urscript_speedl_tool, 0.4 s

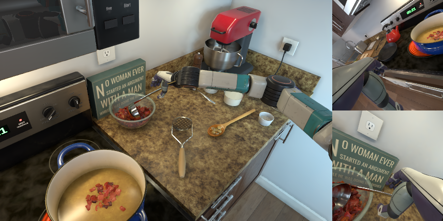R -7 595 866, -36 92 15, -41 -30 86, 54, tips 15 13 122, 21 83 123, 4 82 123, -12 83 120, -28 84 106. L 30 477 28, 0 100 0, 100 0 0, 93, tips 15 10 122, 21 -103 119, 4 -105 123, -13 -106 119, -28 -102 98. Camera 713, 4 63 77, 100 -6 0

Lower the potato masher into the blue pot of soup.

speedl(in_tool([0.008, -0.002, -0.090, 0.00, 0.00, 0.00]), a=5) # right
rq_move(104) # right
set_thumb([0.000, 0.000, 0.000]) # right
set_index([0.000, 0.000, 0.000]) # right
set_middle([0.000, 0.000, 0.000]) # right
set_ring([0.000, 0.000, 0.000]) # right
set_little([0.000, 0.000, 0.000]) # right
speedl(in_tool([0.000, 0.000, 0.000, 0.00, 0.00, 0.00]), a=5) # left
rq_move(0) # left
set_thumb([0.000, 0.000, 0.000]) # left
set_index([0.000, 0.000, 0.000]) # left
set_middle([0.000, 0.000, 0.000]) # left
set_ring([0.000, 0.000, 0.000]) # left
set_little([0.000, 0.000, 0.000]) # left
